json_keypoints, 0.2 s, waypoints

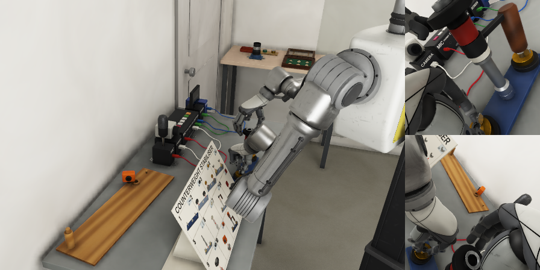R 521 -7 1008, 0 1 -100, 47 89 0, 57, tips 13 14 134, 26 87 135, 7 87 136, -11 44 71. L 487 62 871, 0 -1 -100, -100 6 0, 2, tips 16 -37 135, 20 -62 136, 7 -48 68, -11 -46 60. Base. Camera -338 1028 1703, 65 -59 -48, -66 -75 3
{"right": {"points": [520.6, -8.1, 1128.3, 502.7, -41.3, 1008.2, 538.4, 26.5, 1008.5], "thumb": [12.6, 14.4, 134.1], "index": [25.9, 87.1, 135.4], "middle": [6.7, 87.2, 135.7], "ring": [-10.6, 43.6, 71.0]}, "left": {"points": [486.4, 63.1, 990.7, 475.9, 62.3, 870.6, 497.3, 60.9, 870.7], "thumb": [16.4, -37.5, 134.5], "index": [20.4, -61.8, 135.6], "middle": [7.1, -48.5, 67.7], "ring": [-10.8, -46.2, 60.3]}, "base": [0.0, 0.0, 0.000]}

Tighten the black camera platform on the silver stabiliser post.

{"right": {"points": [521.5, -6.3, 1128.6, 506.9, -33.0, 1008.4, 535.8, 21.8, 1008.7], "thumb": [14.2, 22.6, 134.1], "index": [25.9, 78.4, 135.4], "middle": [6.7, 78.4, 135.7], "ring": [-10.5, 43.7, 70.7]}, "left": {"points": [485.2, 64.1, 980.0, 475.3, 63.9, 860.0, 495.3, 62.7, 860.0], "thumb": [18.4, -59.5, 126.5], "index": [20.6, -43.0, 127.6], "middle": [7.1, -48.4, 67.7], "ring": [-10.8, -46.1, 60.6]}, "base": [0.0, -0.2, 0.000]}
